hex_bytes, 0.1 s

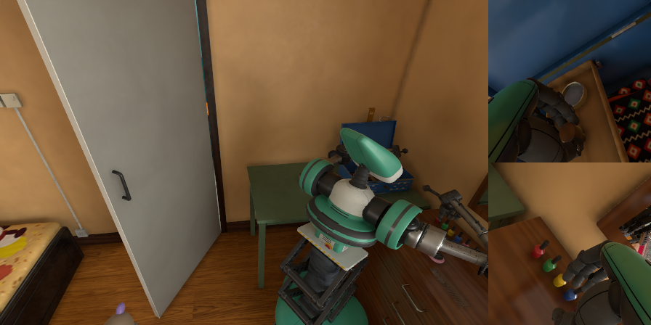R 961 915 881, 6 100 3, 87 -6 49, 35, tips 15 21 124, 21 71 125, 4 72 125, -13 72 121, -28 74 110. L 864 957 1383, -1 100 4, 28 4 -96, 17, tips 15 -31 124, 21 -61 125, 4 -65 125, -12 -58 122, -28 -60 109. Base. Camera 1080, -1 54 84, 100 3 0

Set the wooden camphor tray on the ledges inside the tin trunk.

800800800800800800A0D8008008008008008008008008008008008008008008008008008008007E17FFFBA80083480E7FE7E180D8057ED80B800800800800800800800800800
